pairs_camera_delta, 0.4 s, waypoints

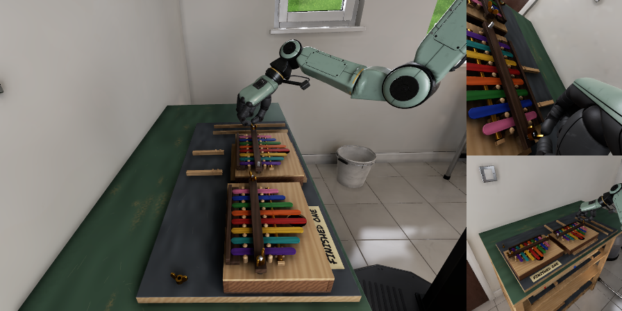R 56 -105 859, -19 77 61, -82 21 -53, 0, tips 21 43 128, 25 66 131, 8 52 83, -13 50 73. Camera 434, -3 -86 -50

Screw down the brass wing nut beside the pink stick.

position x=+13 y=-16 z=-13 rotation rx=-4.7 ry=+3.5 rz=-6.7 grip=+20 thumb thumb_x=+1 thumb_y=-17 thumb_z=+1 index index_x=-2 index_y=+18 index_z=+0 middle middle_x=-1 middle_y=+0 middle_z=+5 ring ring_x=+0 ring_y=-1 ring_z=+5
